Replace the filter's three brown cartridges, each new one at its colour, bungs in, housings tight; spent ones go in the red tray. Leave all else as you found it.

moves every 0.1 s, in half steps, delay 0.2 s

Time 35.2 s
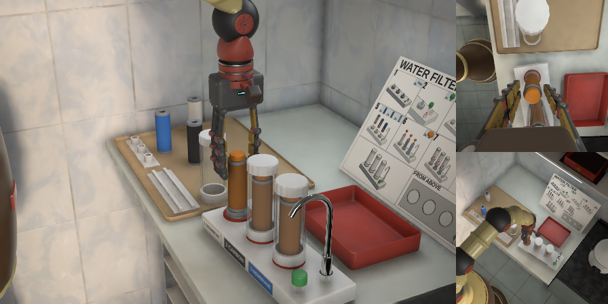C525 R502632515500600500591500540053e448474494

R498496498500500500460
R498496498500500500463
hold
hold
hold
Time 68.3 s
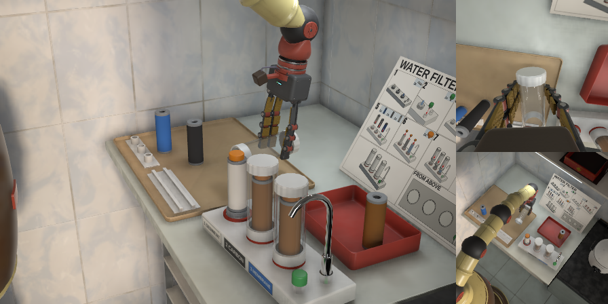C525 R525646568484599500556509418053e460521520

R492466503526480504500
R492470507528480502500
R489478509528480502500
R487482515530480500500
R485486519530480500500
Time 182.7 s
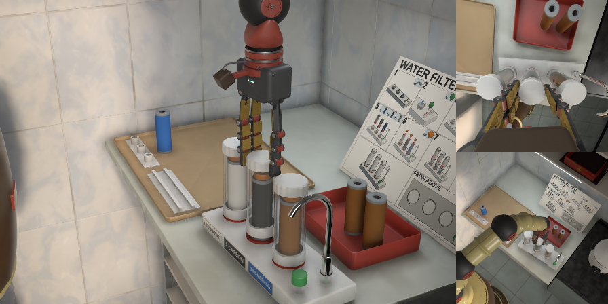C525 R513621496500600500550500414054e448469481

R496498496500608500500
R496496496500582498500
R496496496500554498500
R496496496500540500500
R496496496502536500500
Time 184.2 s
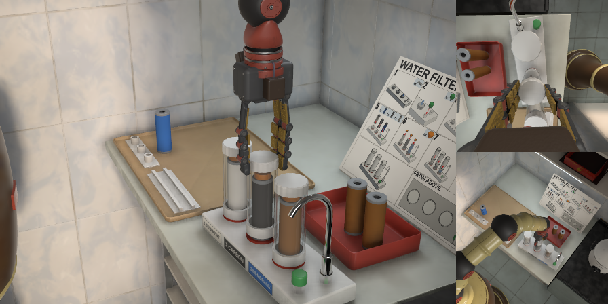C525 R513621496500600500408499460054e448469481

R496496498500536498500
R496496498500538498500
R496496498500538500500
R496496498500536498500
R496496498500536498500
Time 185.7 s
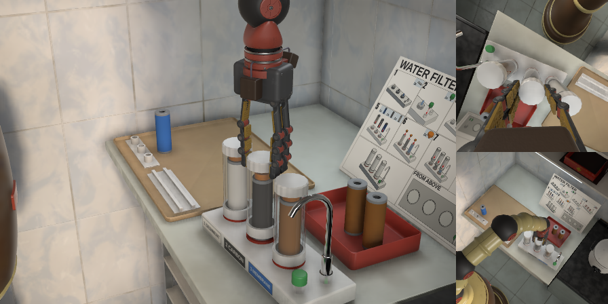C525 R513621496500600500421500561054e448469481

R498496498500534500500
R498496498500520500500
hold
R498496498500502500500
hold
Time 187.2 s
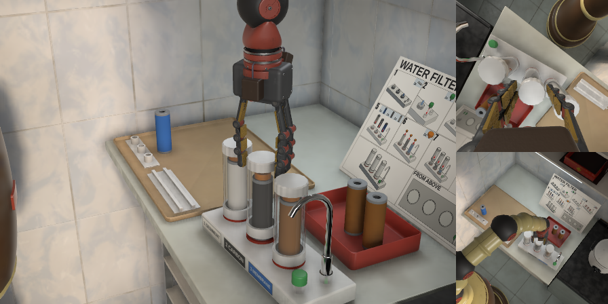C525 R513621496500600500408500539066e448469481

R498498496500382500500
R498496496500382500500
R498496498500382500500
R498496498500382500500
R500496498500382500500
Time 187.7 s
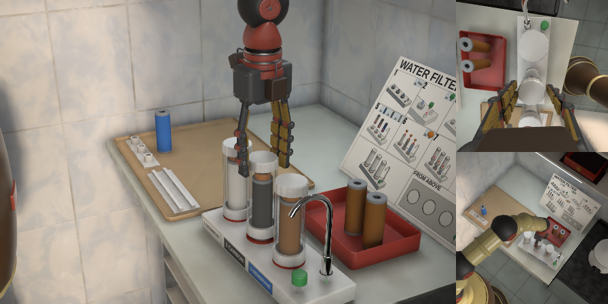C525 R513621496500600500424500435066e448469481

R500496498500382498500
R498498498500382498500
R498498498498382500500
R498496498498382500500
R500496498500382500500
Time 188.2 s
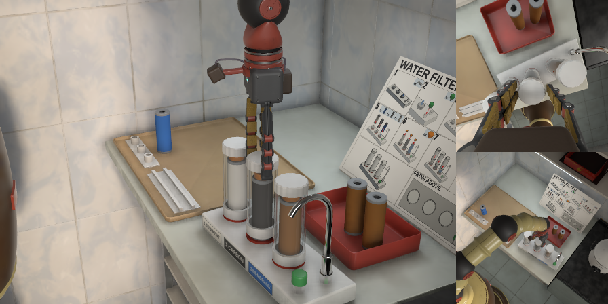C525 R513621496500600500524500403066e448469481

R498496498500382500500
R498496498500382500500
R498498500500382500500
R498498500500382498500
R498496498500382498500
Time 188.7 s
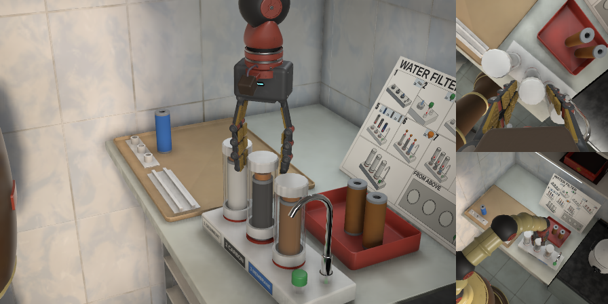C525 R513621496500600500598500479066e449469481

R498496498500382500500
R498496498500384500500
R498498498500384500500
R498496498500390500500
R498496498500430500500
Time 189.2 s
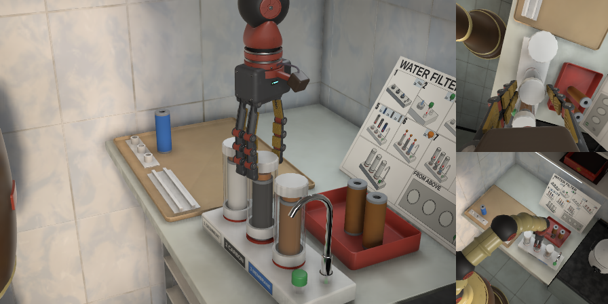C525 R513621496500600500563500578066e448469481

hold
hold
R496498498500500500500
hold
R498496500500500500460
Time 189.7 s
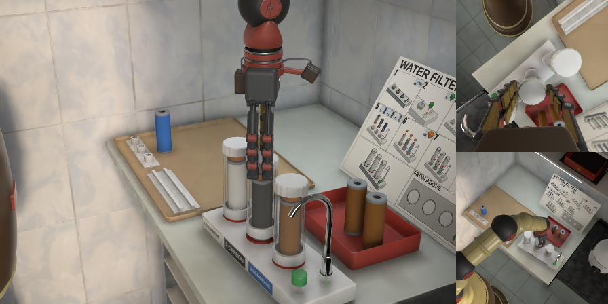C525 R513621496500600500515500599066e448469481

R500496498500504500460
R500496498500510500460
R498498498500522500500
R498496498500538500500
R498498498502570500460
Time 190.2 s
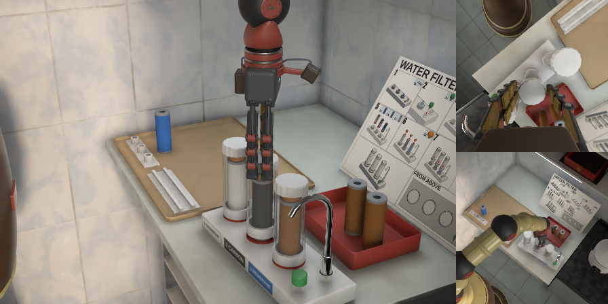C525 R513621496500600500518500598066e449469481

R498498498502600498460
R498498498500616498490
R498498498500620500490
R498498496502620500490
R498498496502618500500
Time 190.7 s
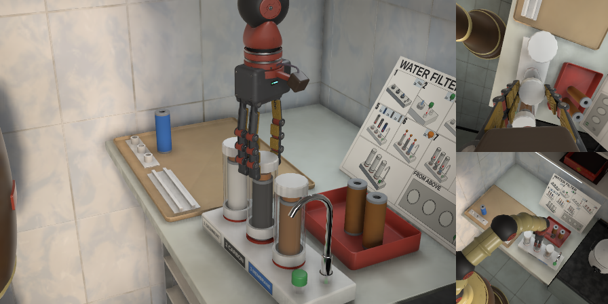C525 R513621496500600499579500562054e448469481

R498498496502618500500
R498498496500618500500
R498498496500620500500
R498498496502620500500
R498498496502618500500
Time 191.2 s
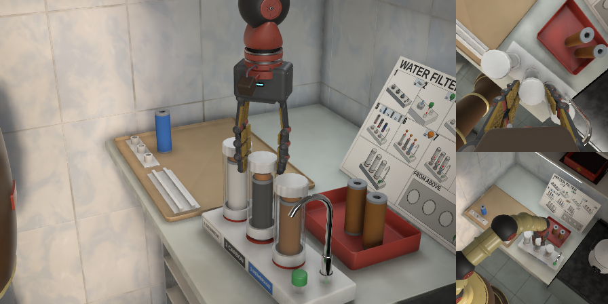C525 R513621496500600500590500457054e449469481

R498498498500618500500
R498498498500618500500
R498498496502614500500
R498498496500586500500
R498496498500556500500
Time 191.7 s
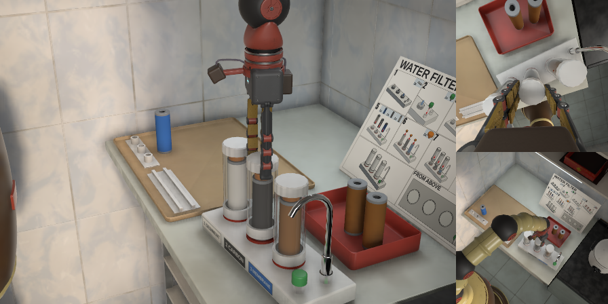C525 R513621496500600500501500400054e449470481

R498496498502542498500
R498496498500538498500
R498496498500538500500
R498496498502540500500
R498496498502540498500
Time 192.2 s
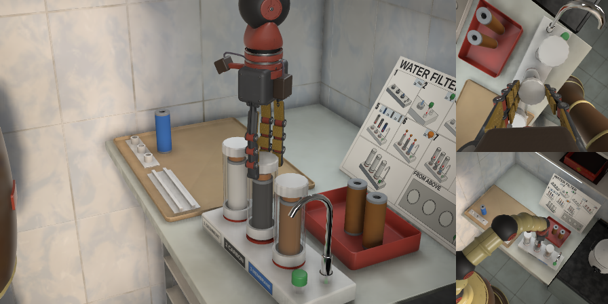C525 R513621496500600500446499416054e449469481

R498496498500538498500
R498496498500538498500
R498496498502540498500
R498496498502540500500
R498496498500538500500
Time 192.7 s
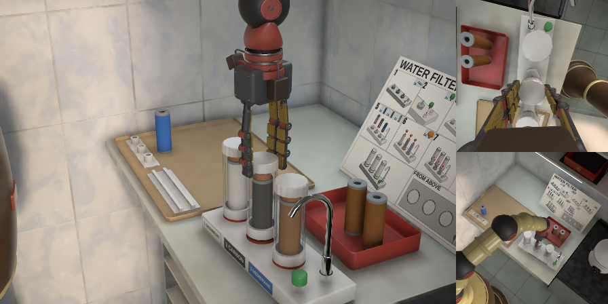C525 R513621496500600500419499441054e449469481

R498496498500538498500
R498496498500540498500
R498496498500540498500
R498496498500538498500
R498496498500538498500
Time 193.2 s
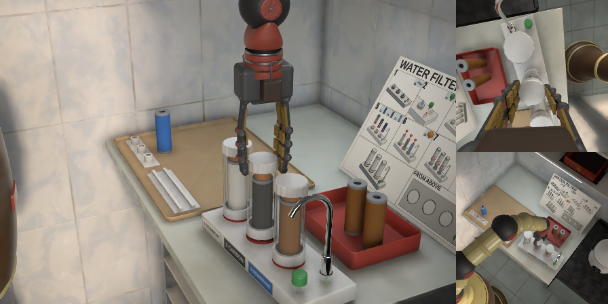C525 R513621496499600500403499475054e449470481

R498496498500540498500
R498496498500540498500
R498496498500538498500
R498496498500538498500
R498496498500540498500
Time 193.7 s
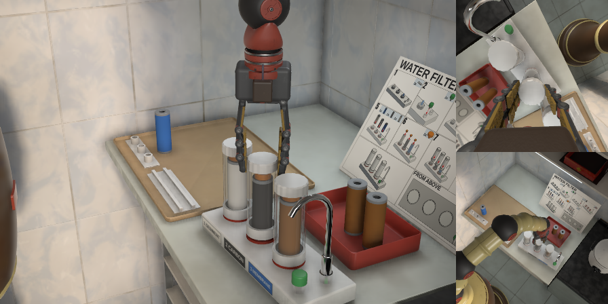C525 R513622496499600500401499511054e449470481

R498496498500540498500
R498496498500538498500
R498496498500538498500
R498496498500540498500
R498496498500540498500
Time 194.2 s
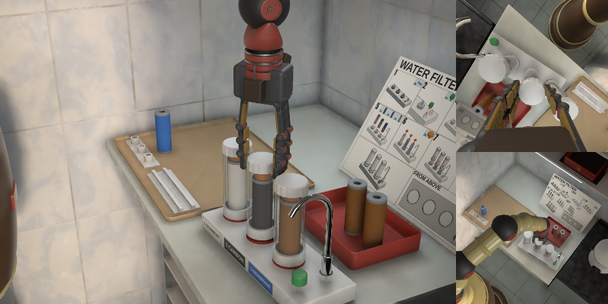C525 R513622496499600500411500546054e449470481

R498496498500538498500
R498496498500538498500
R498496498500536498500
R498496498500524500500
hold
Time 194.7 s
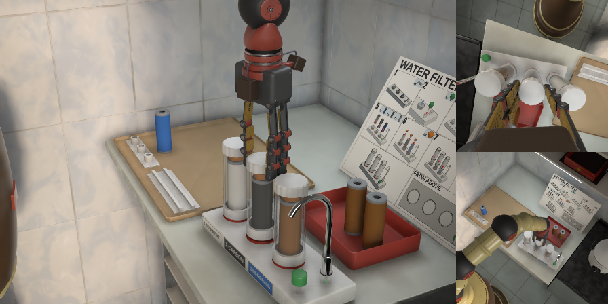C525 R513622496500600500434500575054e449470481

hold
R498496498500496500514
R498496498500490500512
R498496498500476500500
R498496498500458500500
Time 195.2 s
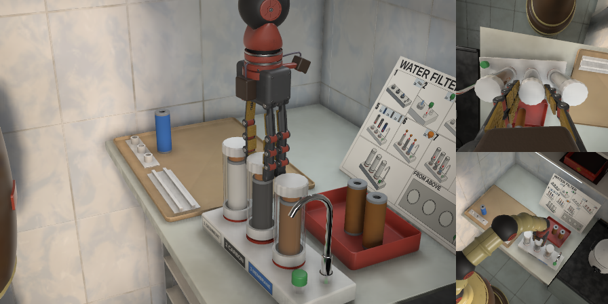C525 R513622496500600500442500581054e449470481

R498496498500426498500
R498496498500396498500
R496498496500384500500
R498498496500382500500
R498498498500382500500
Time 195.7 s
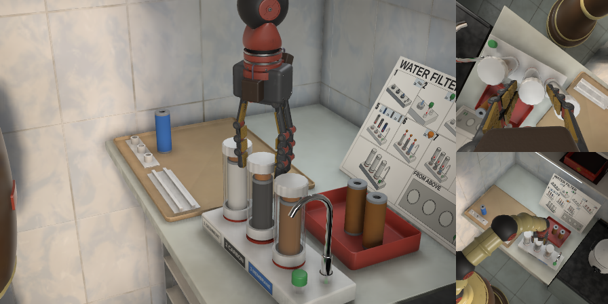C525 R513621496500600500408500539066e449469481

R498496498498382500500
R498496498498382500500
R498496498500382500500
R498496498500382500500
R498496496500382500500
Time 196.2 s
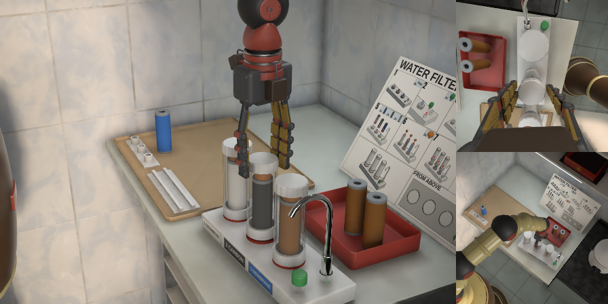C525 R513622496500600500424500435066e449470481

R500498498500382500500
R500498498500382500500
R498498498500382500500
R498496498500382500500
R498496498500382500500
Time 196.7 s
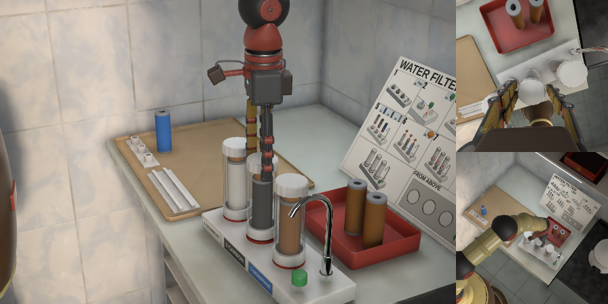C525 R513622496500600500524500403066e449470481

R500496498500382498500
R498496498500382498500
R498496498500382500500
R498496500500382500500
R498498500500382500500
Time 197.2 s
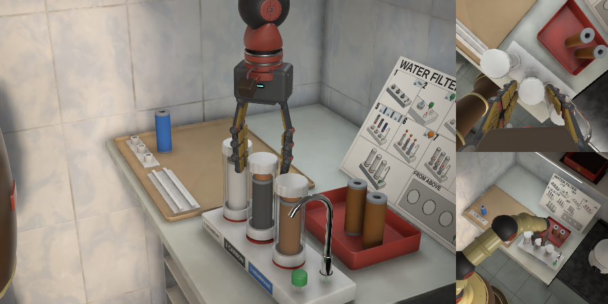C525 R513622496500600500598500479066e449470481

R498498498500382498500
R498496498500382498500
R496496498500384500500
R496496498500392500500
R498498498500430500500
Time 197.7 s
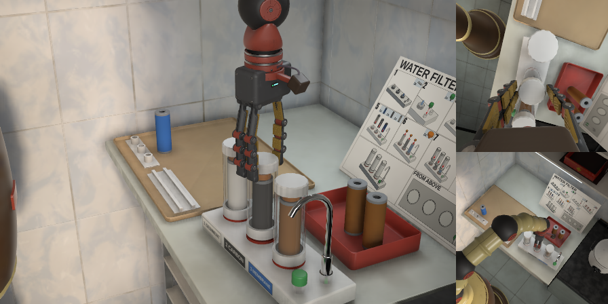C525 R513622496500600500563500578066e449470481

hold
hold
hold
R498496498500504500460
R498496498500510500460
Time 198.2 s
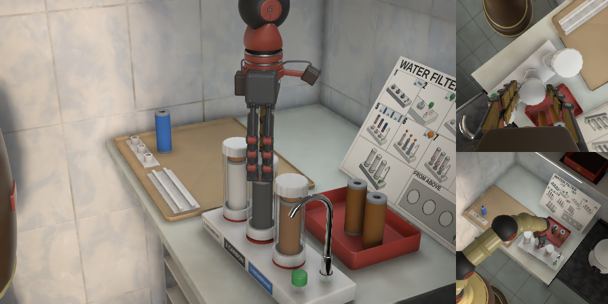C525 R513622496500600500515500599066e449470481

R498496498500522498460
R498496498500538498500
R498498498500570500460
R500498498500600500460
R500498498502616500490
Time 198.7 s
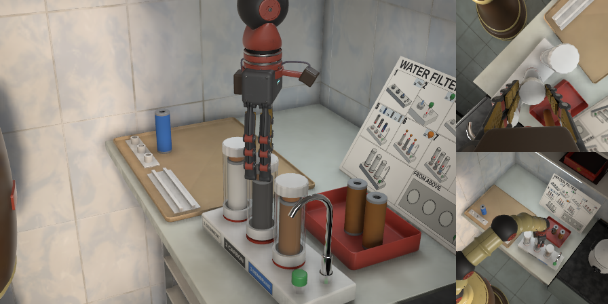C525 R513622496500600500531500595055e449469481

R500498498502618500490
R500498498502618500490
R498498496500620500500
R498498496500620500500
R498498496502618500500
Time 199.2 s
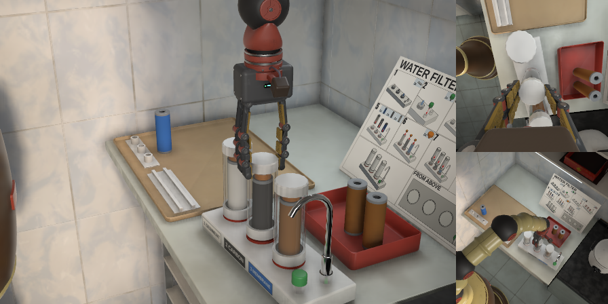C525 R513622496500600500598500522054e449470481

R498498496502618500500
R498498496500620500500
R498498496500620500500
R498498496500618500500
R498498496500618500500
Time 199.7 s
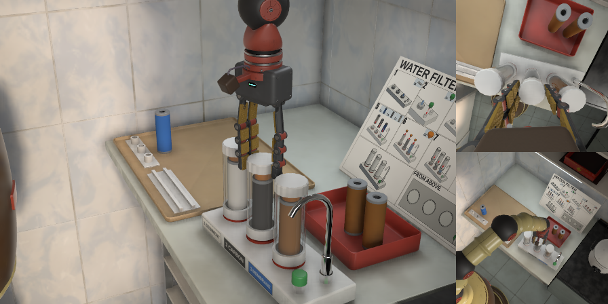C525 R513622496500600500563500422054e449470481

R498498496502614500500
R498498496502586500500
R498498496500556500500
R498498496500542498500
R498498496500540498500
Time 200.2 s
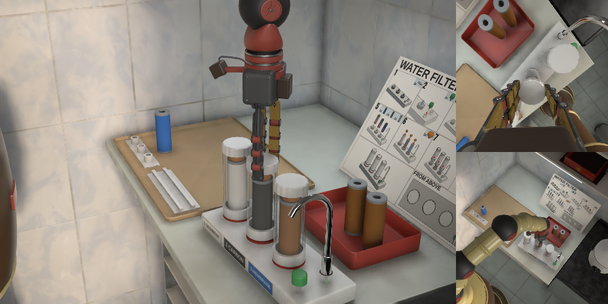C525 R513622496499600500467499406054e449470481

R498498496500538500500
R498498496502538500500
R498498496502540500500
R498498496500540500500
R498498496500538498500
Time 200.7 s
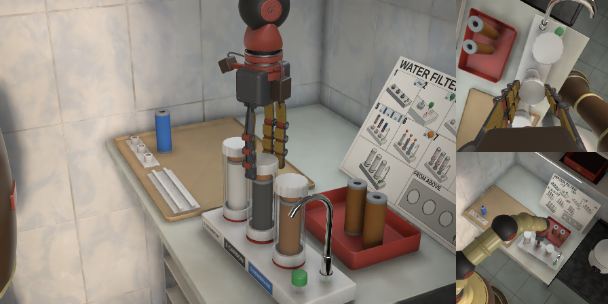C525 R513622496499600500434499425054e449470481

R498498498500538498500
R498498496500540498500
R498498496500540498500
R498498496500538498500
R498498496500538498500
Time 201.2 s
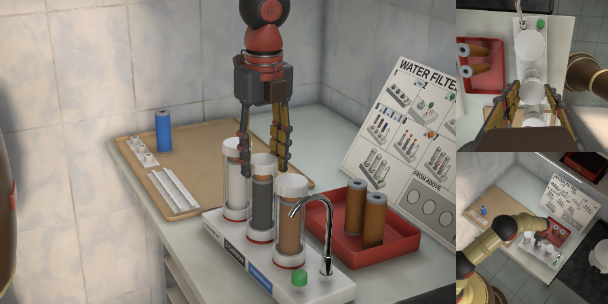C525 R513622496499600500411499454054e449470481

R498498498500540498500
R498498498500540498500
R498498498500538498500
R498498498500538498500
R498498498500538498500
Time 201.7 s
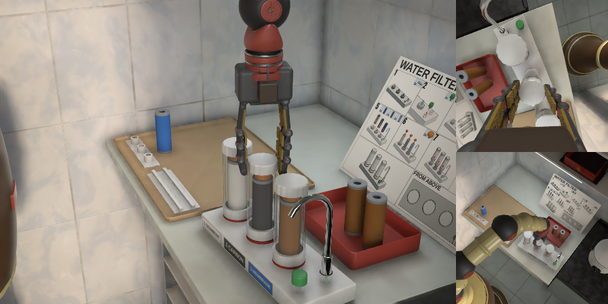C525 R513622496499600500401499490054e449470481

R498498498500540498500
R498498498500540498500
R498498498500538498500
R498498498500538498500
R498498498500540498500
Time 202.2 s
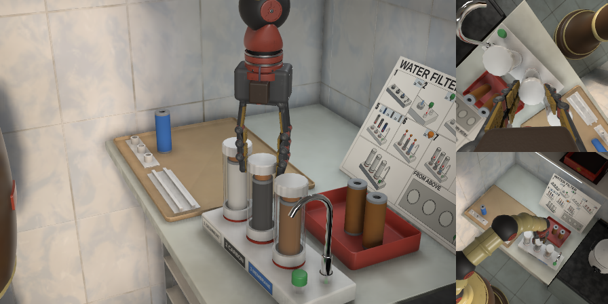C525 R513622496499600500403500526054e449470481

R498498498500540498500
R498498498500538498500
R498498498500538498500
R498498498500540498500
R498498498500540498500
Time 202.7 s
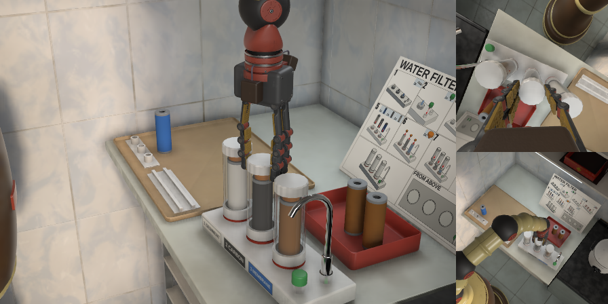C525 R513622496500600500419500559054e449470481

R498498498500536500500
R498498498500522500500
hold
hold
R498498498500498500514
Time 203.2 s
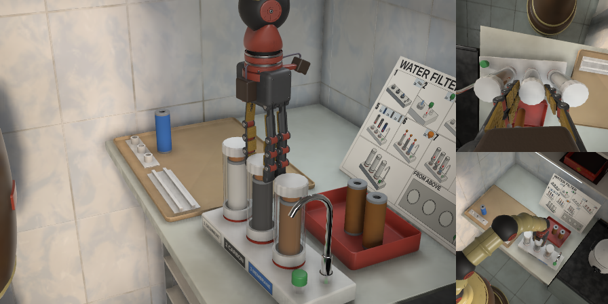C525 R513622496500600500442500581054e449470481

R498498498500492500512
R498498498500476500500
R498498498500456500500
R498498498500428498500
R498496498500404498500
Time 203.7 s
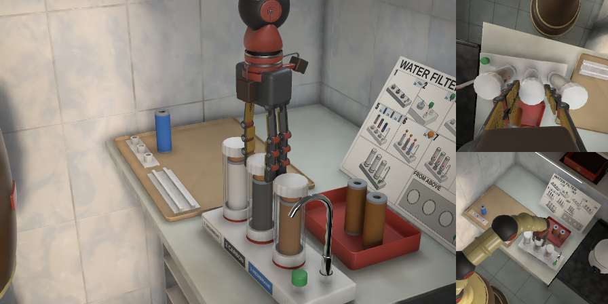C525 R513622496500600500433500574054e449470481

R498494498500392500500
R498496498500390500500
R498498496500390500500
R498496496500390500500
R498496498500390500500
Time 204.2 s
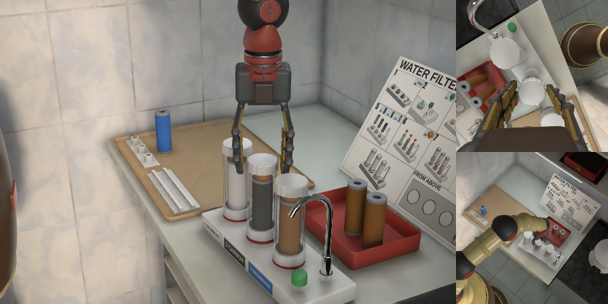C525 R513622496500600500400500491066e449470481

R498496498500390500500
R498498498500390500500
R500496498500390500500
R500496498500390498500
R498496498500390498500
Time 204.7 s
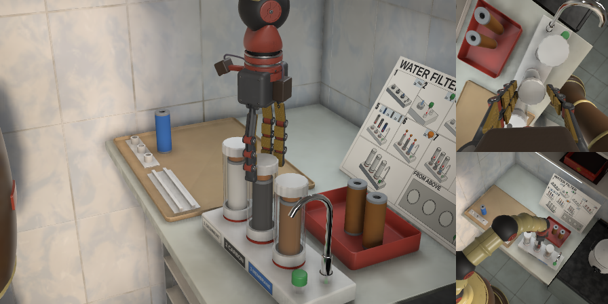C525 R513622496499600500457500410066e449470481

R496498498500390500500
R498496498500390500500
R500496498500390500500
R500496498500390498500
R498498498500390498500
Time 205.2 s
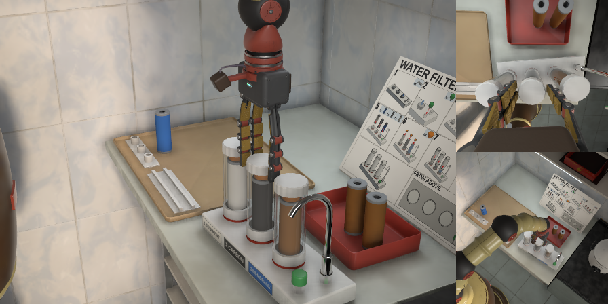C525 R513622496500600500555500417066e449470481

R498498498498390500500
R498496498498390500500
R498496500500390500500
R498496498500390500500
R498498498500398500500
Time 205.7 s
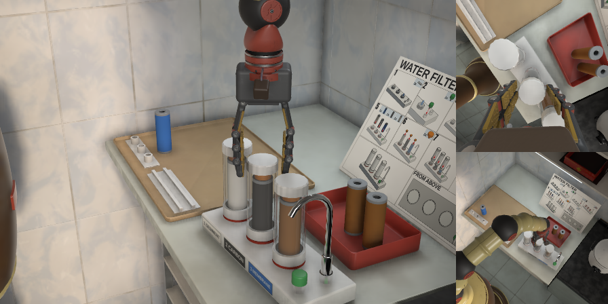C525 R513622496500600500600500505066e449470481

R498498498500436498500
hold
R498496498500498500500
hold
hold
